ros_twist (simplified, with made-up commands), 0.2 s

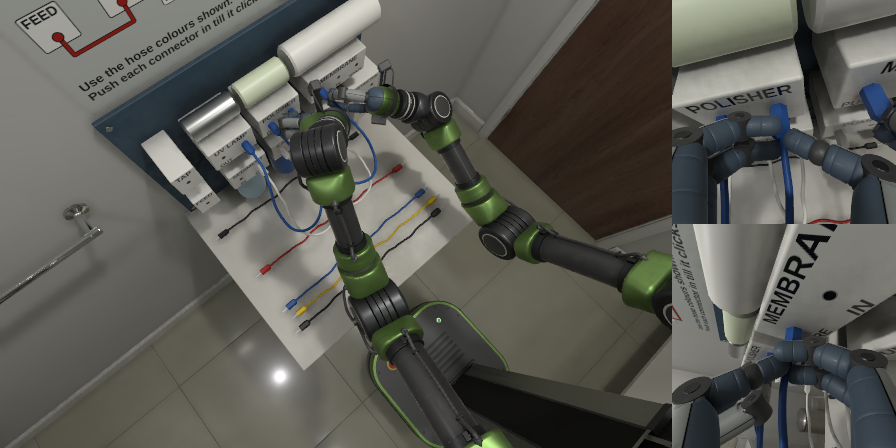R 788 -54 326, 77 63 -10, 21 -40 -89, 0, tips 0 -5 127, 12 1 128, -12 8 129. L 789 23 319, 76 0 -65, -20 -95 -23, 1, tips 0 8 129, 12 -11 129, -12 -8 129. Base. Camera 417 254 991, 20 -20 -96, -65 -76 2

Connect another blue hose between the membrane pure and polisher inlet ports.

right_twist: {linear: {x: -0.021, y: -0.001, z: 0.007}, angular: {x: 0.00, y: 0.00, z: 0.00}}
right_gripper: {position: 0.009}
right_thumb: {thumb_x: 0.000, thumb_y: -0.070, thumb_z: 0.020}
right_index: {index_x: 0.000, index_y: 0.061, index_z: 0.011}
right_middle: {middle_x: 0.000, middle_y: 0.055, middle_z: 0.015}
left_twist: {linear: {x: -0.018, y: -0.006, z: -0.003}, angular: {x: 0.00, y: 0.00, z: 0.00}}
left_gripper: {position: 0.011}
left_thumb: {thumb_x: 0.000, thumb_y: 0.045, thumb_z: 0.010}
left_index: {index_x: 0.000, index_y: -0.015, index_z: 0.006}
left_middle: {middle_x: 0.000, middle_y: -0.035, middle_z: 0.001}
cmd_vel: {linear: {x: 0.003, y: 0.000}, angular: {z: 0.00}}
